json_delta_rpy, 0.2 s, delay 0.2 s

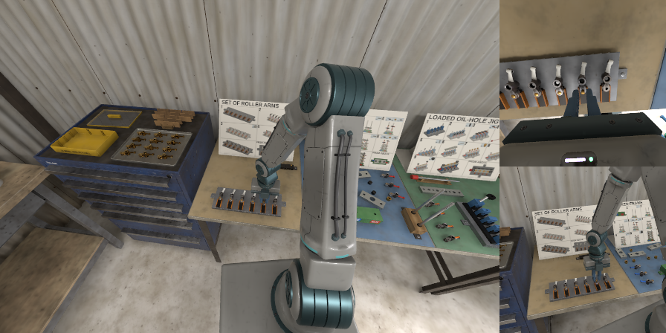R 433 50 56, 0 0 -100, -21 -98 0, 13. Base. Head -4 48. Camera 2 144 756, 67 -5 -74, -7 -100 0

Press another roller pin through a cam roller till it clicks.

{"arm": {"position": {"x": 0.0, "y": 0.1, "z": -5.0}, "grip": 0.00}}
